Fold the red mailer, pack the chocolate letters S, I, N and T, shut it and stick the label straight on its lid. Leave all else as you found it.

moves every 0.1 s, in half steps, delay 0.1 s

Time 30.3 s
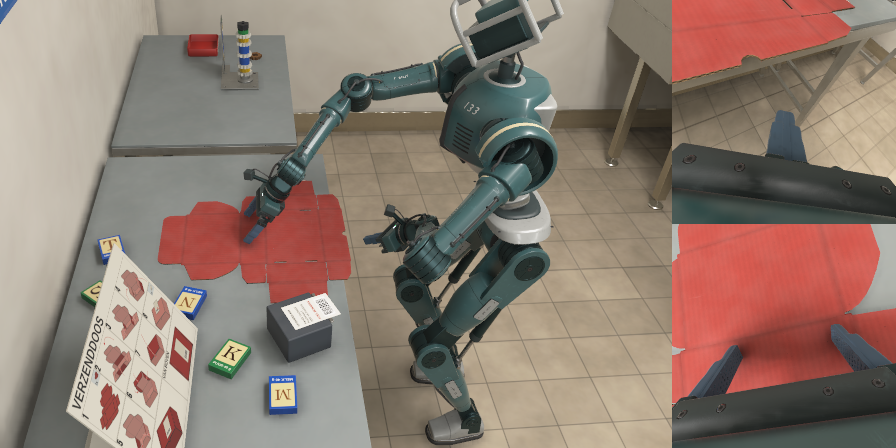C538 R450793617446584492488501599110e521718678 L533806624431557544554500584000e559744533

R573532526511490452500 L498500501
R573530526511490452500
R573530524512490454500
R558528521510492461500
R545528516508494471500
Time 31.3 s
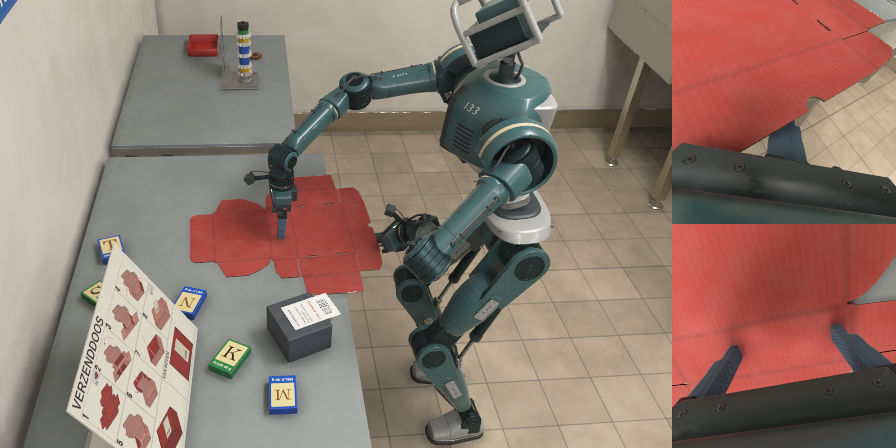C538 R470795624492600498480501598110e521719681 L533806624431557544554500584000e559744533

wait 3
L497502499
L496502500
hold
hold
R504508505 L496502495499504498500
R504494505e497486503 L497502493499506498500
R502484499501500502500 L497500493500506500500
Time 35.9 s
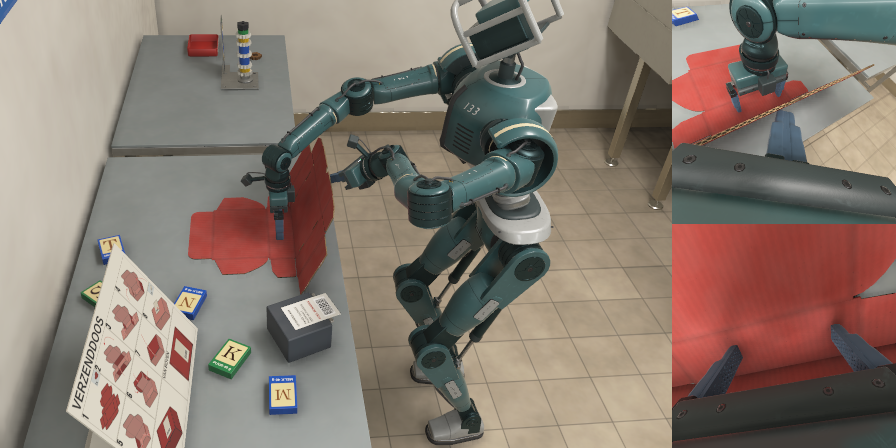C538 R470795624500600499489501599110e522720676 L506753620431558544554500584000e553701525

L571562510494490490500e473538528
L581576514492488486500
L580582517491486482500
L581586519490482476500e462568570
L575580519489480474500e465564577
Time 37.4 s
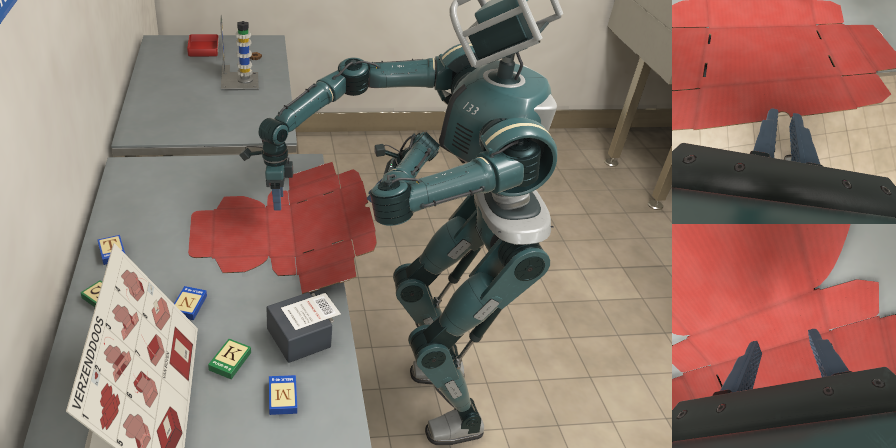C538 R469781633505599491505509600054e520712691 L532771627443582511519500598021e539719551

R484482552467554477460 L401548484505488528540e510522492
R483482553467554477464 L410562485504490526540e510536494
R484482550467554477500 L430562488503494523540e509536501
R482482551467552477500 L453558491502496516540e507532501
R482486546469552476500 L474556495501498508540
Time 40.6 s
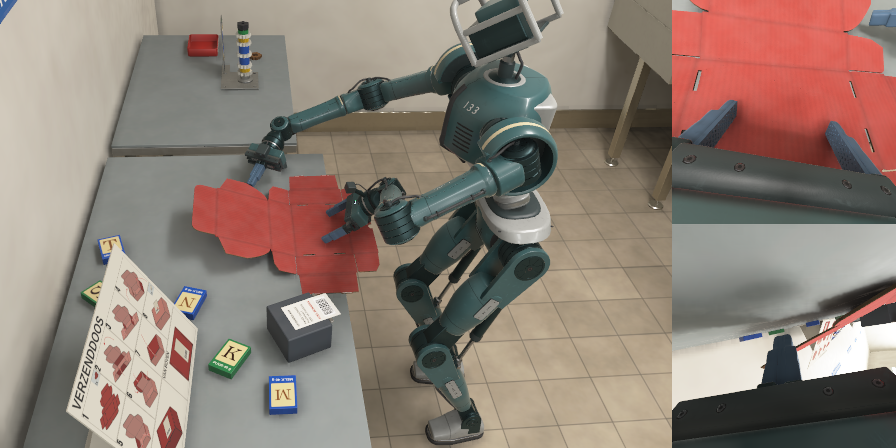C538 R446790661462540417591500458000e537743724 L504795623422563506508500600110e543732550

R474508448
R482492456500498500500
R495478472502496499500
R515456485502490499500
R531438492502486499500
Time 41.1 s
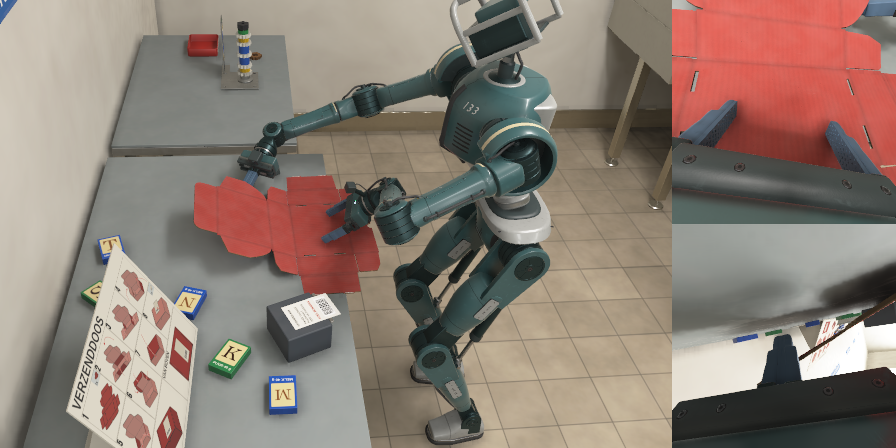C538 R443788651463541417592500460000e533743714 L504795623422563506508500600110e543732550

R549432499502482499500
R562436503504478498500
R572444507504476498500e519468561
R578452507504474498500e521468556
R583462503501472497500e522476547
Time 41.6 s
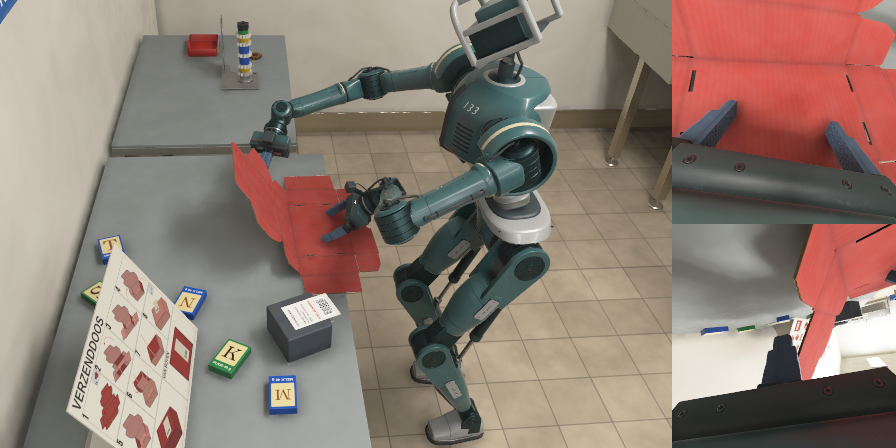C538 R457772652479543412597501477000e537736729 L504795623422563506508501600110e543732550

R586470499501470497500
R588482499504470498500 L504520498502500495500
R593496494504468498500
R595512494504470498500 L503522497
R593526494503474497500
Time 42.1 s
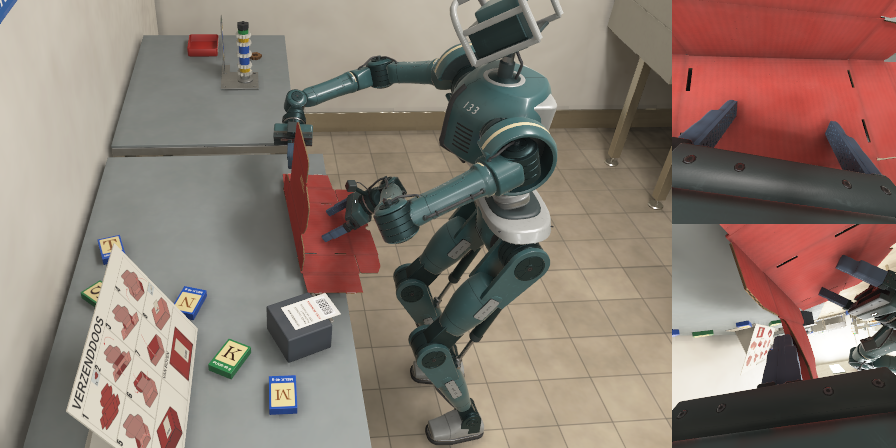C538 R479767653501546411600501502000e543732740 L504794623422562505508502600110e542732551

R582540501501482497500
R575548499e531508524
R558546500
R534534499500498500500
R508514499502494506500
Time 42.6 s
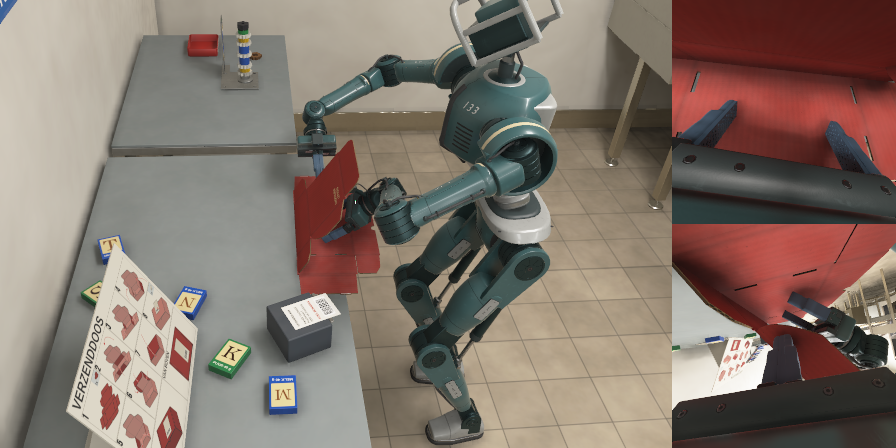C538 R497776654510547412599501511000e551733747 L504795623422562506508500600110e543733550

R487492499504488516500
R463472500506480530500
R451464501509474544500
R448472506512466551500
R451484512513462553500
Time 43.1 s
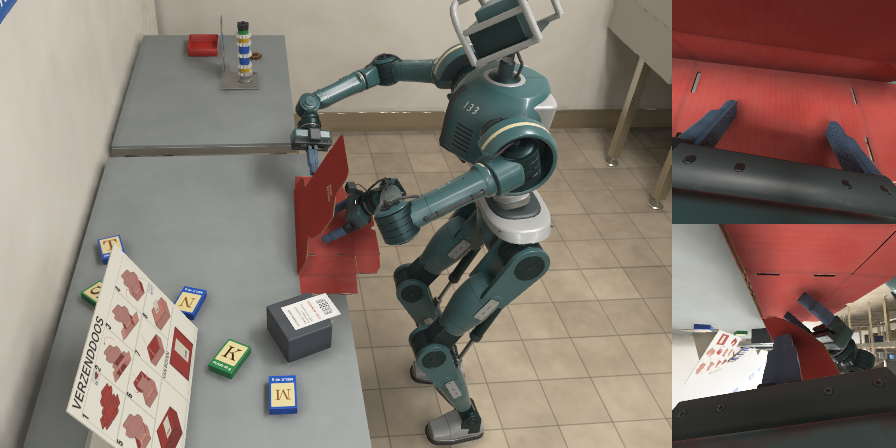C538 R491771654511555417593524528000e548732745 L504795623422562506508500600110e543733550

R455496516512460551500
R458500519512460551500
R463502521512458551500e478484483
R466506523512456549500e481484486
R470510523513454547500
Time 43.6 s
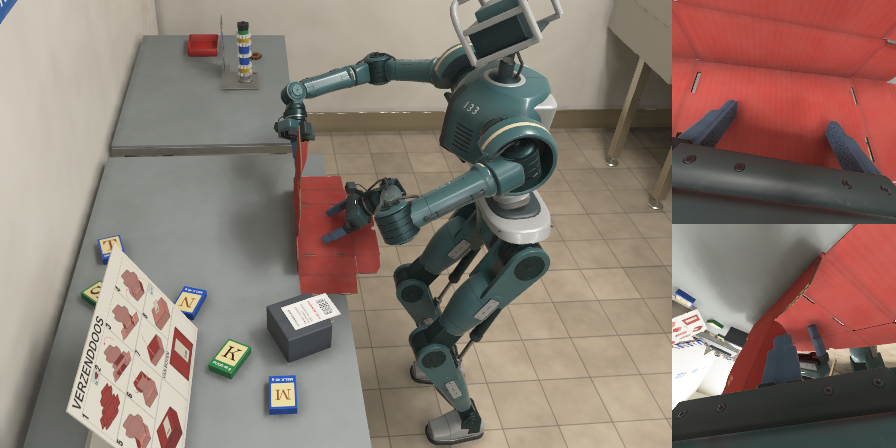C538 R481770659510570429557555561000e541729739 L504795623422562506508500600110e543733550

R476512525512452545500
R476510527511450543500
R476512527512452540500
R482510520510462535500
R486508514508472525500
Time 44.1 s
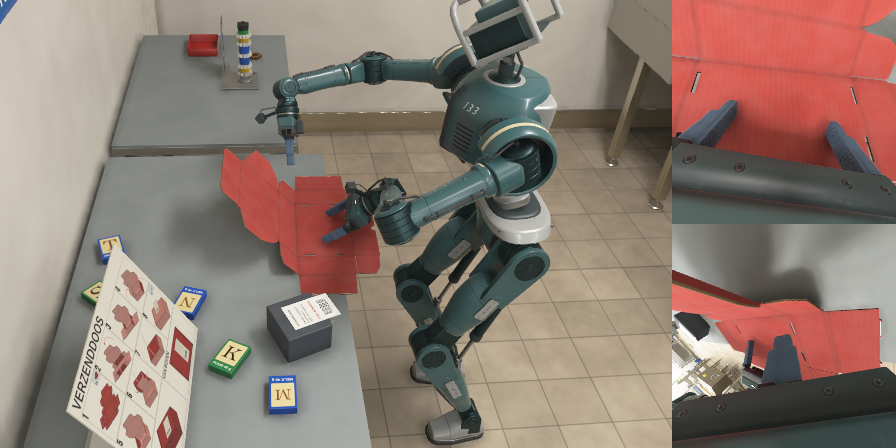C538 R475772665508581442503558581000e537727735 L504795623422562506508500600110e543733550

R492504507505484513500
hold
R498502501500500500500
hold
R500502500
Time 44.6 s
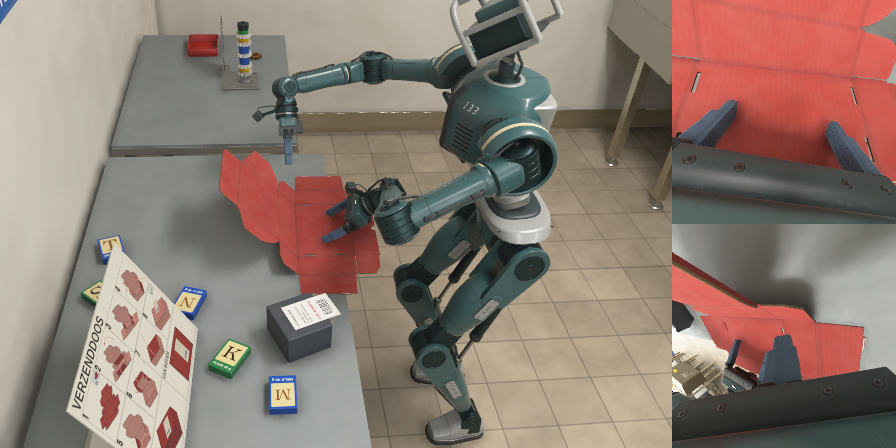C538 R474773667507583445490556582000e537726735 L504795623422562506508500600110e543733550

R502502499495504498500
R499504498488506498500
R480508498488506498500
R455512495493504499500
R431516489496502500500
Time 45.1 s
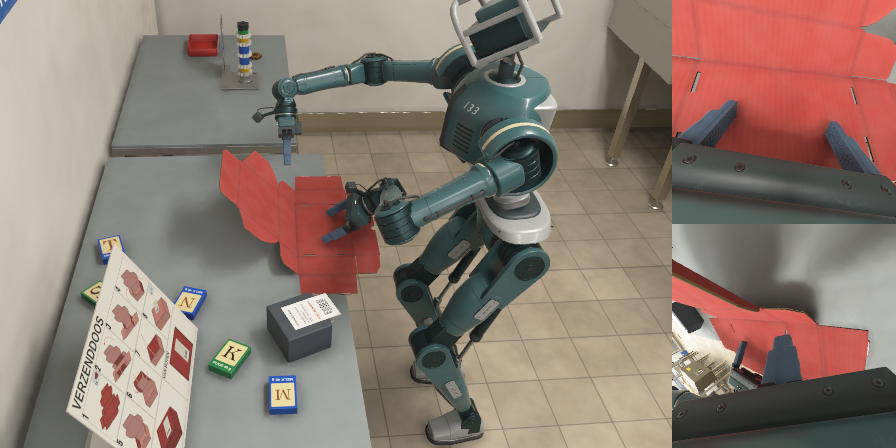C538 R472774667505579439493561579000e538728735 L504795623422562506508500600110e543733550

R424518488
R443528489
R468538489
R494552490e498514479
R513560490e510520503
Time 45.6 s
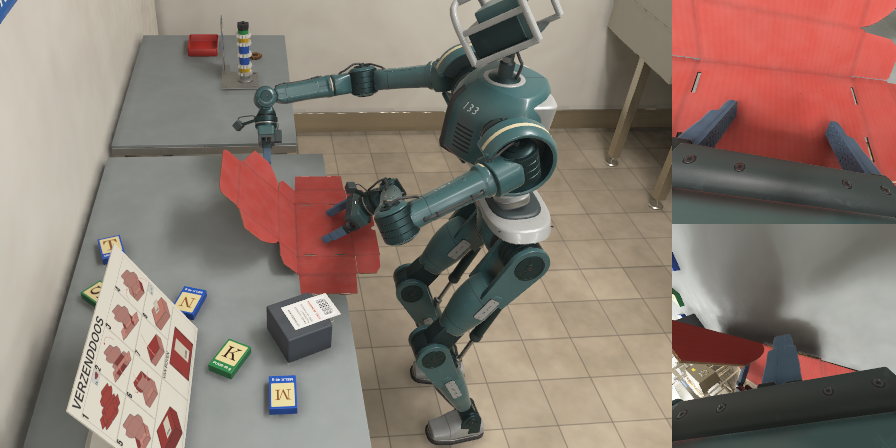C538 R459781664506578438494562578000e529729719 L504795623422562506508500600110e543733550

R535552496
R549536504
R561518505
R566502503503500501500
R568488492509502505500
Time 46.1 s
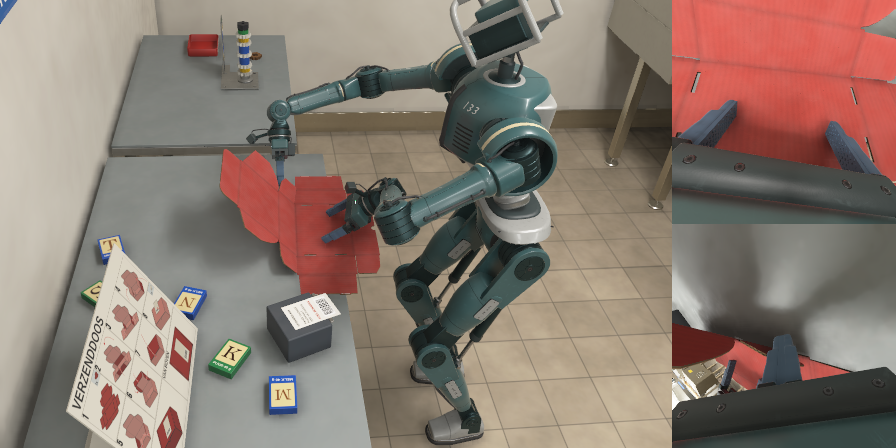C538 R470790664505579439494562578000e535734727 L504795623422562506508500600110e543733550

R563478479517504510500
R555476460530508520500
R545480447539510527500
R535488438541512531500
R521496435538512530500e460484454
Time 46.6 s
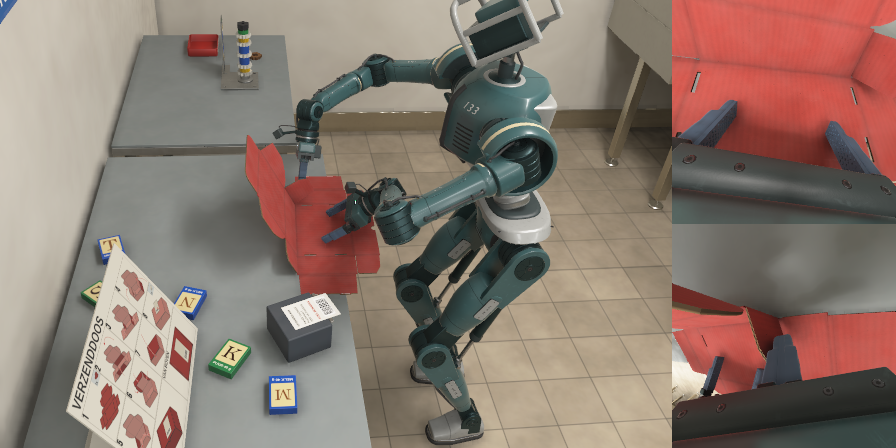C538 R484784655487590459490540591000e540729738 L504795623422562506508500600110e543733550

R504506436530510526500e455494438
R487514441523508519500
R471524445513506512500
R461528447507502508500
R465528456503500503500
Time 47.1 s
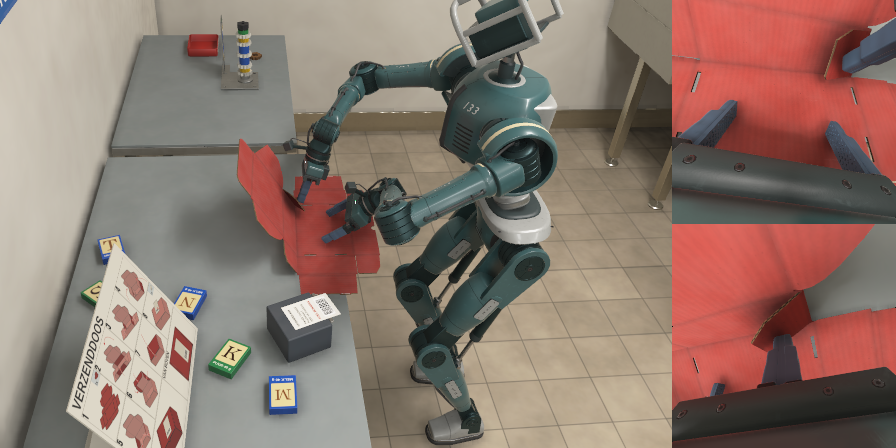C538 R483787639468593480492519598000e530729723 L504795623422562506508500600110e543733550

R476520469
R499504492
R524486512
R550468533
R569454543e519474561
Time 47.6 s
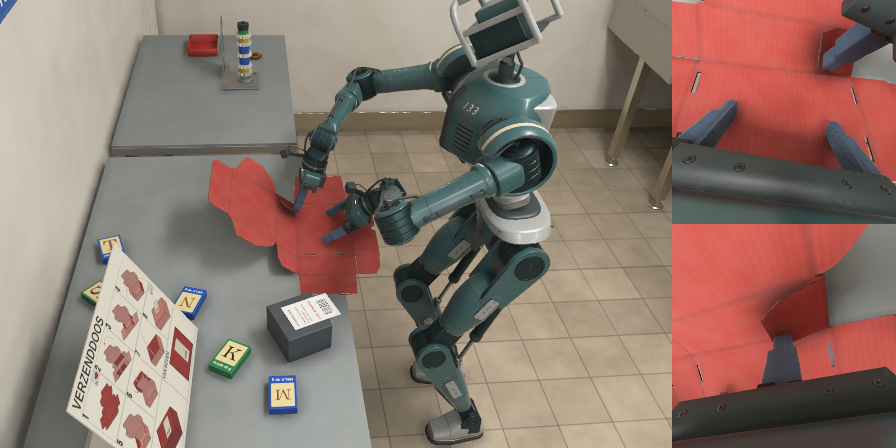C538 R483788636467592481492518598000e528731716 L504795623422562506508500600110e543733550

R566442546499502498500
R553440545498506494540
R529456540492512486540
R507478534486522476540
R488496533477532466540
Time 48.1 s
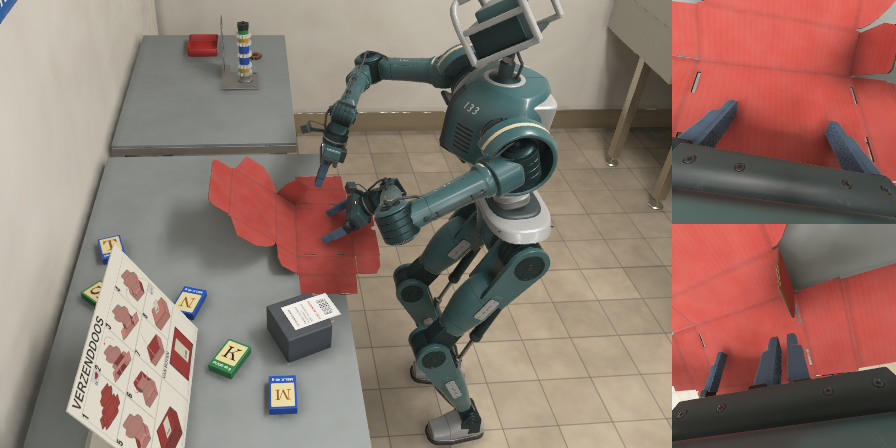C538 R496775647471593479499522598014e534724731 L504795623422562506508500600110e543733550

R479506534471538460540
R474510537470542458540
R473510535470542458540
R473508535469542456540
R475508534469542456540
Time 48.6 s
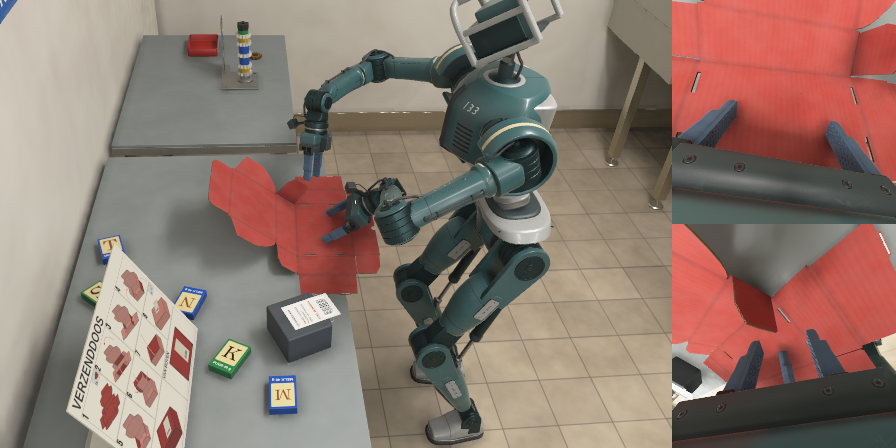C538 R490776656495592460543538582059e539726738 L504795623422562506508500600110e543733550

R475508534470542458540
R473508535470544458538
R474510532470542458500
R475514523470542458500
R478524505470540458500
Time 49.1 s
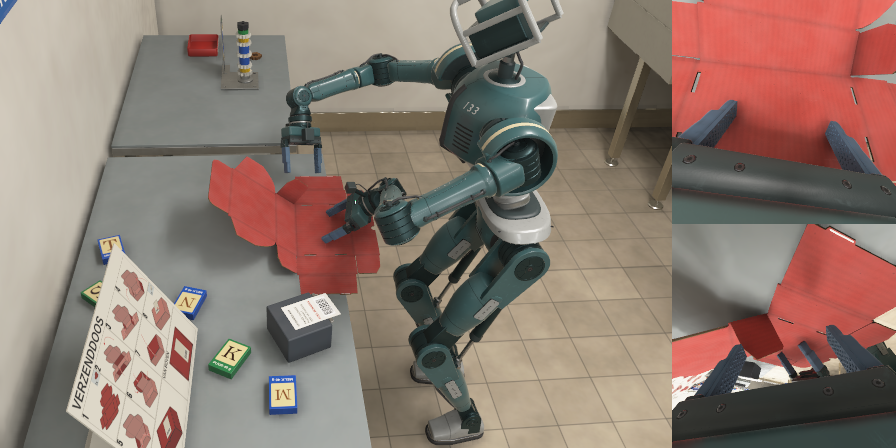C538 R484779666508576435582532547104e544731741 L504795623422562506508500600110e543733550

R481534486473540459500
R484540472474538463500
R487540464476534469500
R492534445484522476500
R499524425490512487500e486520467
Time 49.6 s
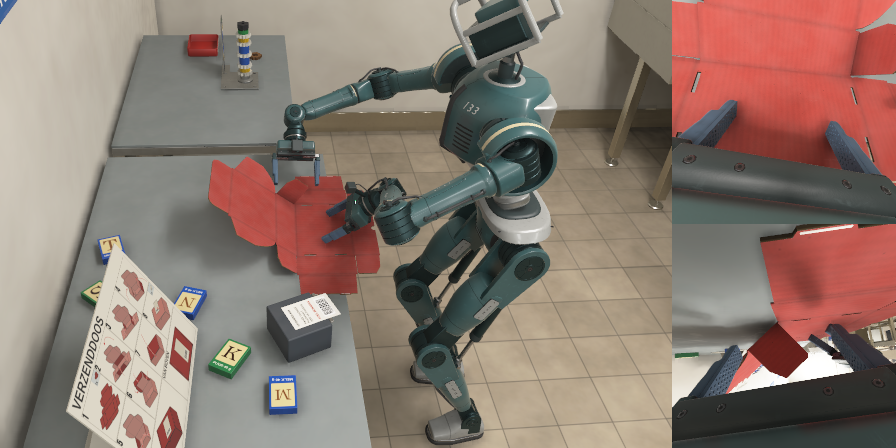C538 R480788660505555417599508511110e545740737 L504795623422562506508500600110e543733550

R504518414
R510514418500502500500
R521510431
R531508448
R533512469
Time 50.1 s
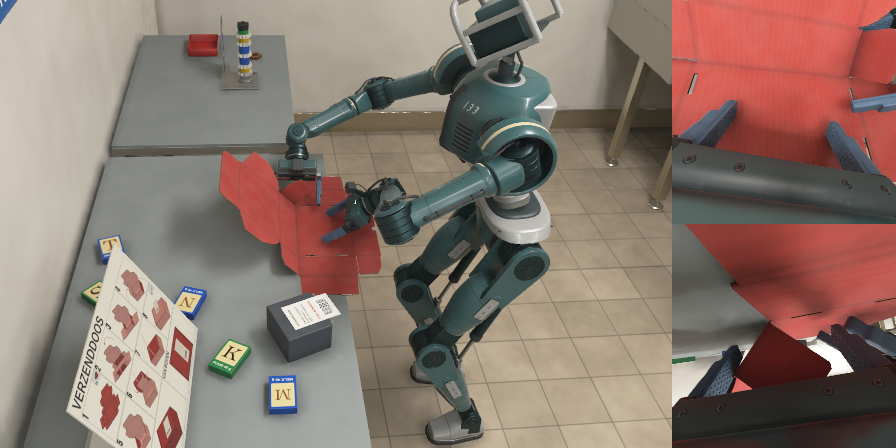C538 R482791641503553415600505507110e542745729 L504795623422562506508500600110e543732550

R526520485
R517532493
R512540497
R504528498
hold
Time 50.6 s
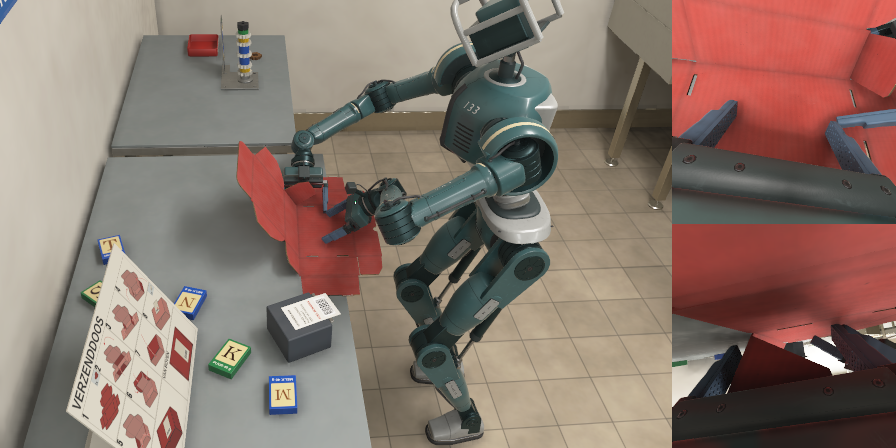C538 R487794638505551414600504507110e544747729 L504795623422562506508500600109e543732550

hold
R501524502
R501524502505500507495 L503516501500500494460
L512510502500504494460
R503524503505500507495 L523500499500508494460e499488492
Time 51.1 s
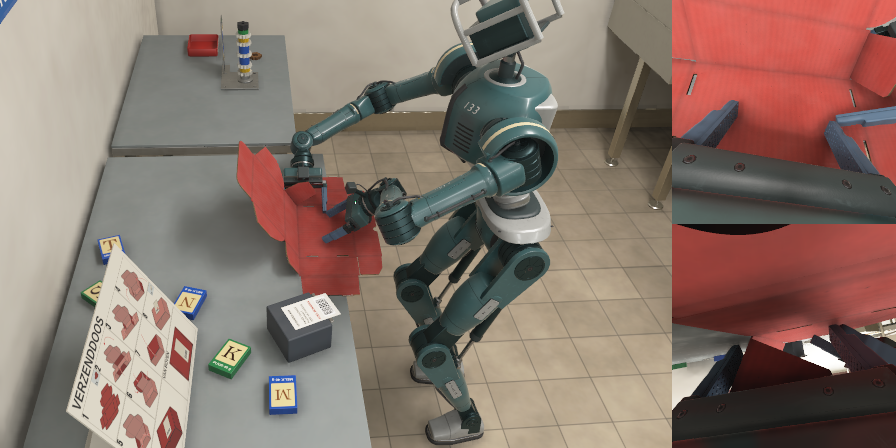C538 R487794637506551414600502508105e543747728 L505795623422563506508500600102e543733550

R506524504 L539486499500514494460e499480483
R509524505505500507495 L551468503498518494460e500474474
R509524505 L563466507498526496460e503472471
R509524507507498506494 L567474509498534496460e505472470
R509524507 L567486511498540496460e507474469
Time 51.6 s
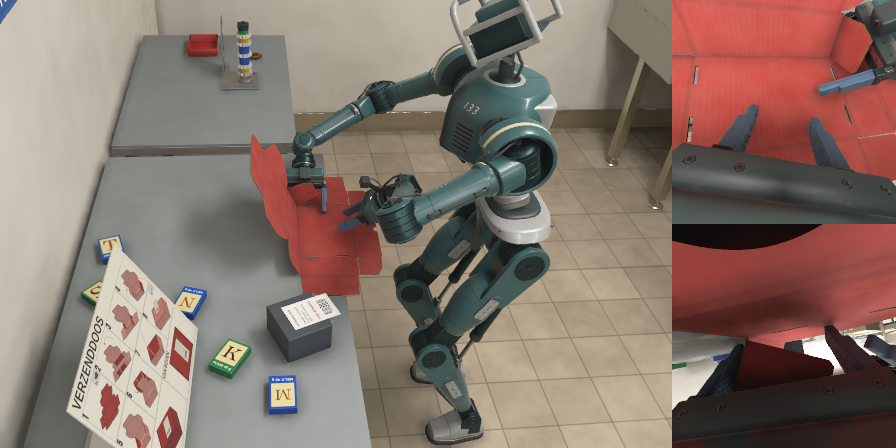C538 R488794637505550414600502507091e544748729 L517789624427566518525500597057e543728546

R509524507 L565490512498542496460e509476470
R507524506 L568496513498542496460e509480475
R505524507505500507500 L571502514499540498465e508488482
R504524505 L571514514500536500500e508504488
L569524515502530499500e514526488
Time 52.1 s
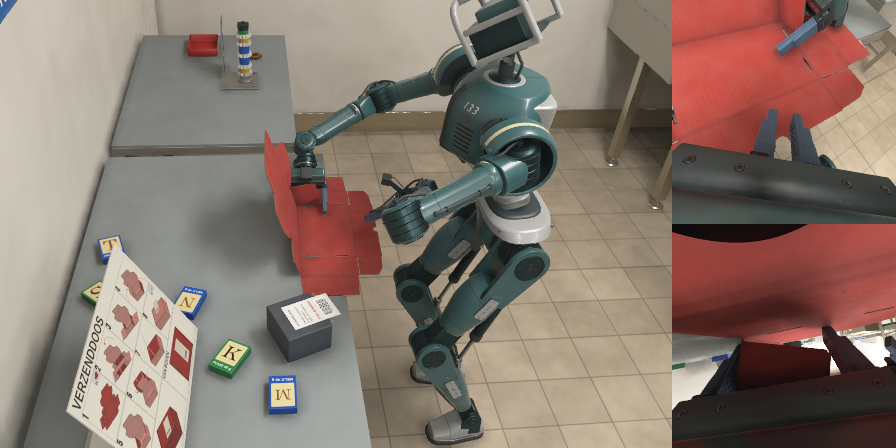C538 R489794637506550414600502507090e544748730 L536788627440567542558501582012e545722539

L559534513502524499500e524546484
L545542510500518500500e531558481
L523552508500512500500e537562485
L505562507e535560490
L487554505e531546492
